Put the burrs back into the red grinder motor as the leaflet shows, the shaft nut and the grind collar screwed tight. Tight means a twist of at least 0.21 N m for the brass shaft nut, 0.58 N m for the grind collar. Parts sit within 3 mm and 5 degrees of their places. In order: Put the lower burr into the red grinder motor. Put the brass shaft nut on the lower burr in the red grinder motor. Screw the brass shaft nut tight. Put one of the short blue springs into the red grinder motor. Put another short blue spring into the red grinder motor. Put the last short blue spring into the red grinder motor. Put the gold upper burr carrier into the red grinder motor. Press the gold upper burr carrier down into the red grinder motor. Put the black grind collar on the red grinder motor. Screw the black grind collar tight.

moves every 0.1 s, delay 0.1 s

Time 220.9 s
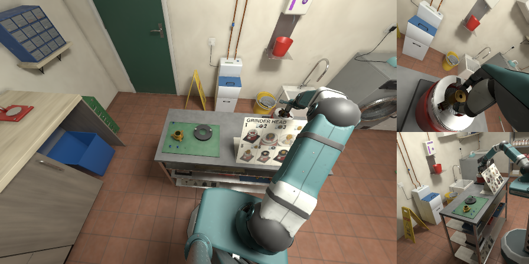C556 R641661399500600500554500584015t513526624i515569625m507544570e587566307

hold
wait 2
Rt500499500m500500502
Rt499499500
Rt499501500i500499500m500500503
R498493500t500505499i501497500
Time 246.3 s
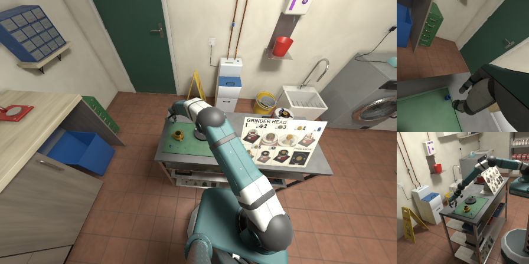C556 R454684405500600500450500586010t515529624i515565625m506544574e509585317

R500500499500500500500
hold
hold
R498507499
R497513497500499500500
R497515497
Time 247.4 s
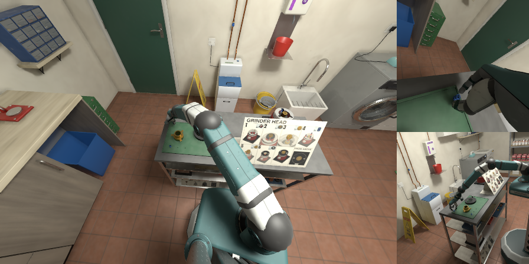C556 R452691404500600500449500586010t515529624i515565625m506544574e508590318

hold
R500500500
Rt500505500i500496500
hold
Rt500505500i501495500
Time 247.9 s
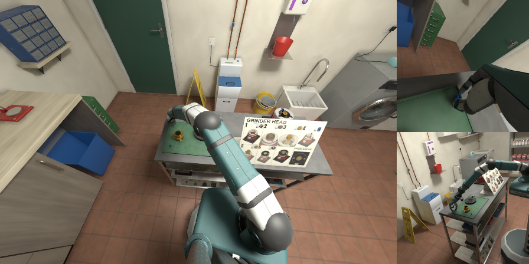C556 R452692404500600500449500586007t515531625i515563625m506544574e508590318

Rt500505500i501495500
Rt500505500i501496500
Rt500501500i500499500
Rt500504498i500496498m500500499
Rt501506497i501493497m500500497
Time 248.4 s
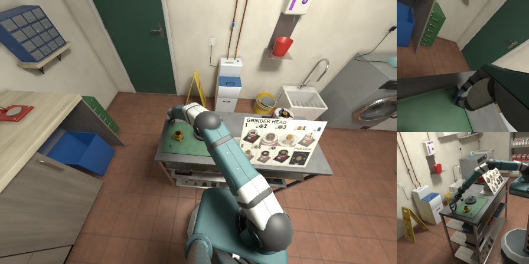C556 R452692404500600500449500586001t515535625i516560626m506544574e508590318

Ri501494498
Rt501507498i501494498m500500497
Ri501494499m500500497
Rm500500497
hold
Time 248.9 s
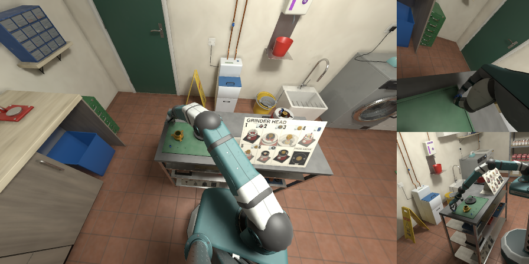C556 R452692404500600500449500586000t515536624i516559625m506544570e508590318

R500499500m500500497
R500497500
R500495500
R500492500m500500497
R501490500
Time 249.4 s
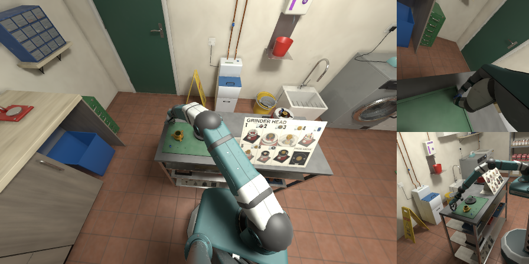C556 R452691404500600500449500586000t515536624i516559626m506544566e508589318

R502486500
R506482500500501500500
R521482500500503500500
R537485498500505500500
R550488498500507500500
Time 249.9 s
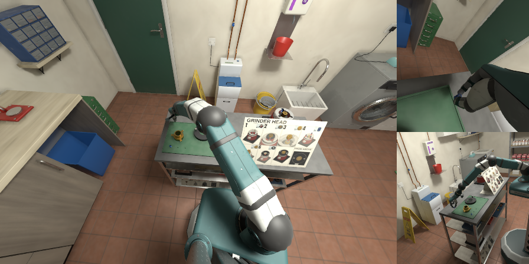C556 R458683404500600500451500587000t515536624i516559626m507544564e510583317

R556491498499508500500
R558492498499508499500
R559491498500508499500
R559489497500509500500
R559488497499510500500
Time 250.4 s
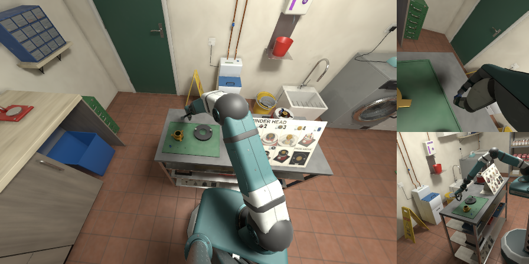C556 R486678403500600501464499593000t515536624i516559626m507544564e522569315

R559487498499510500500
R559487498500509499500
R559486498500509499500
R559486497499510500500
R559487498499511500500
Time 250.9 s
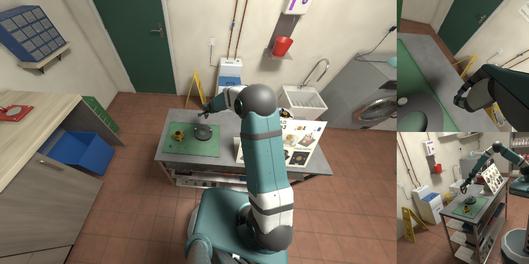C556 R515671401500600500480500598000t515536624i516559626m507544564e535559312

R559489497500510500500
R560489497500510499500
R560489497500510499500
R560490497499511500500
R560491497500511500500
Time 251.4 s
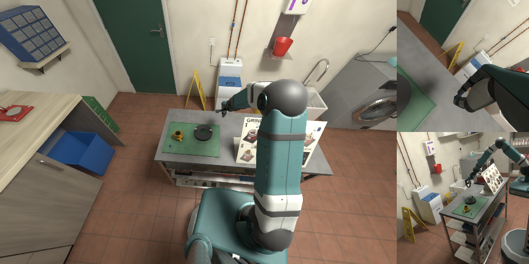C556 R544666400500600500499500600000t515536624i516559626m507544564e548553307

R560492497500511500500
R561493496500511499500
R561493496500511500500
R561494496500511500500
R561494495500511500500
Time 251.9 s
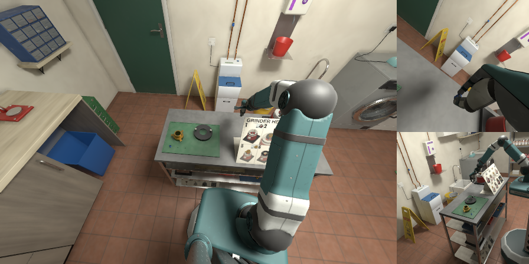C556 R573662398500600500519500598000t515536624i516559626m507544564e559551304

R561494495500510499500t501505499i501493498
R561493494500510499500
R560491494500510500500
R559490494500510500500
R559489494500510500500
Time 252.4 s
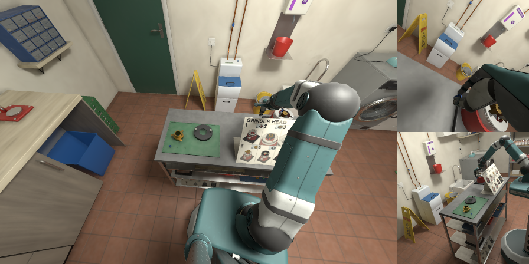C556 R603658396500600500537500593001t516535624i516558626m507544564e569552303

R559489494500509500500
R556491495500509499500
R544497496500507499500
R531503497500505500500
R517503498
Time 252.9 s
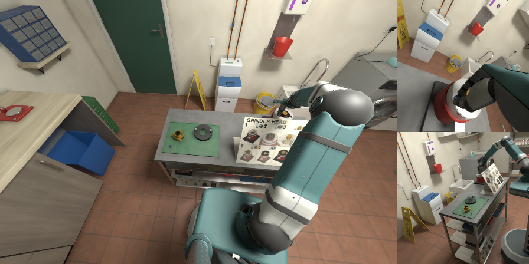C556 R628655394500600500550500587001t516535624i516558626m507544564e579555302

hold
hold
hold
R500504500
R500509500
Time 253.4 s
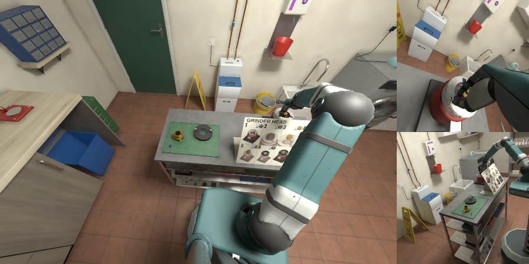C556 R631655394500600500551500586001t516535624i516558626m507544564e581557302

R500511500
R500509500
hold
hold
hold
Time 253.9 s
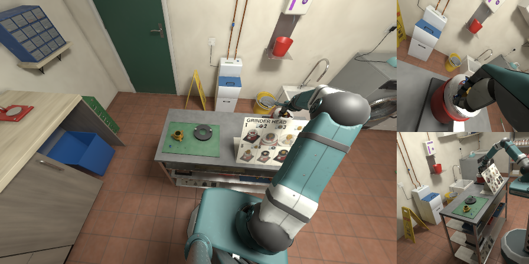C556 R631659394500600500551500586001t516535624i516558626m507544564e582558304

Rt500503499i500497499
Rt500501500i500500501
Rt500498500i500502500
Rt500496500i500504500
Rt500494500i499506499m500500502
Rt500496500i499507500m500500504
Ri499505500
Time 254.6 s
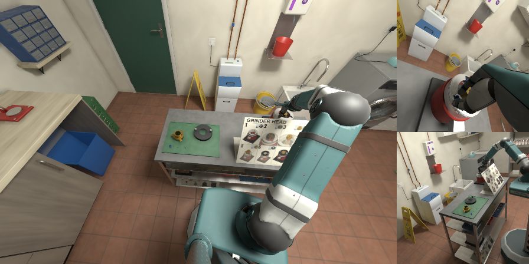C556 R631659394500600500551500586006t515531625i516561625m506544564e582558304

Ri499501500m500497505
Rm500498504
Ri500499500m500499504
Ri500499500
hold
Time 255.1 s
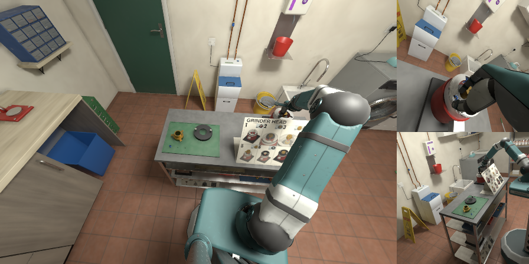C556 R631659394500600500551500586009t515529625i515565625m507542572e582558304

Rm500501501
R495497500500499500500m500501501
R486491499500498500500m500501501
R471489498500496500500m500501501
R455492498500493500500
R445498499500491500500
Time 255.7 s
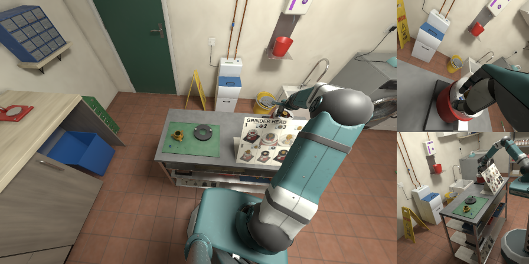C556 R623656393500600500548500588010t515529625i515565625m507543574e579555302

R441499501500490500500
R440498502500490500500
R440496502500490500500
R440495501500490501500
R440494500499490501500
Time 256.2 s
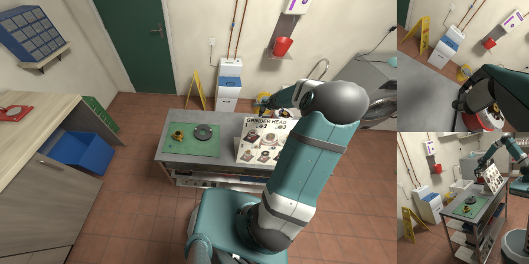C556 R594655393501600500531499595010t515529625i515565625m507543574e567548299

R439495499500489501500
R439497497500489500500
R439499495500489500500
R440501493499489500500
R440504491499489501500
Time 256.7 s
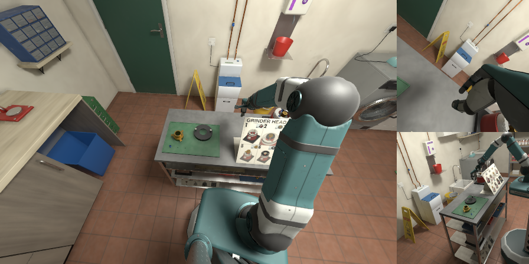C556 R565653391501600500513500599010t515529625i515565625m507543574e557544296

R440506489500489501500
R440508487500488500500
R442510485500488500500
R442512483500489501500
R443514482500489501500
